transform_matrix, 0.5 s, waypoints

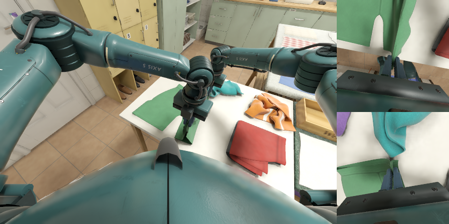R 594 -209 878, 0 1 -100, -53 -85 0, 6. L 358 -74 952, -1 0 -100, -54 -84 1, 9. Base. Head 0 52. Camera 105 0 1332, 62 0 -78, 0 -100 0
right matrix: 0.847 -0.532 -0.002 0.594 -0.532 -0.847 0.006 -0.209 -0.005 -0.004 -1.000 0.878; gripper: 0.006
left matrix: 0.844 -0.536 -0.007 0.358 -0.536 -0.844 -0.002 -0.074 -0.005 0.005 -1.000 0.952; gripper: 0.009
base: 0.000 0.000 0.000
head: -0.001 0.901

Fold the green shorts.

right matrix: 0.847 -0.532 -0.001 0.596 -0.532 -0.847 0.006 -0.207 -0.004 -0.005 -1.000 0.879; gripper: 0.004
left matrix: 0.844 -0.536 -0.007 0.366 -0.536 -0.844 0.001 -0.062 -0.007 0.003 -1.000 0.958; gripper: 0.005
